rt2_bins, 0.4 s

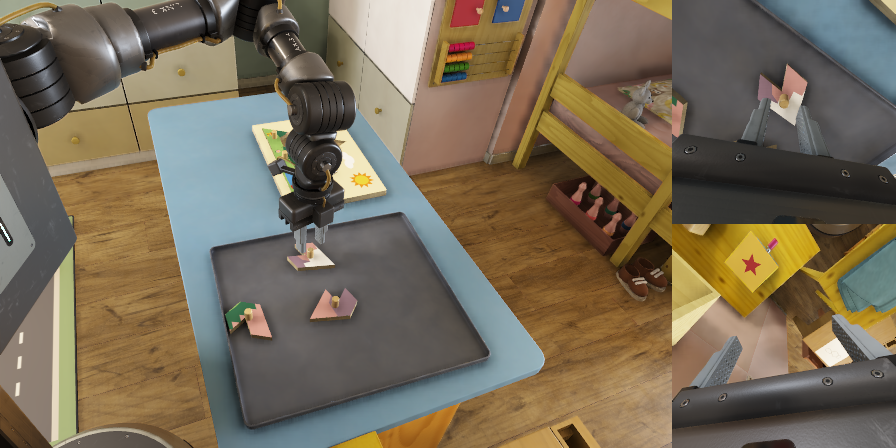R 416 -457 382, 0 0 -100, 0 100 0, 110. L 428 391 59, 1 0 -100, 74 68 0, 32. Base. Camera 493 -246 731, -2 72 -70, 99 9 6

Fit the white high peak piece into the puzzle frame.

0 128 128 128 128 128 128 0 128 128 111 128 128 128 179 128 128 128
